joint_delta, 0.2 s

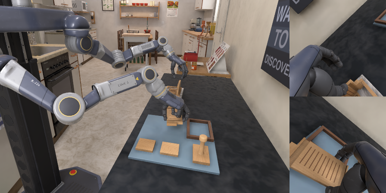R joints -25 61 -43 50 14 -65 43, 578 212 79, 3 11 -99, 95 32 6, 62, tips 15 9 124, 24 85 125, 7 85 125, -10 40 59, -21 39 54. L joints 79 68 -49 55 81 -76 -43, 485 603 151, 12 -10 -99, -99 11 -13, 37, tips 15 -21 124, 24 -73 126, 6 -73 125, -10 -41 64, -22 -40 58. Torso joints 489. Camera 751 -496 477, -38 84 -39, 91 42 2

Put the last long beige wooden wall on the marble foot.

R547469514569553544422486t502536493i499480498m499480496r500501499l500500499 L498486512541553462476499t500500500i500501500m500501500r500500501l500500501
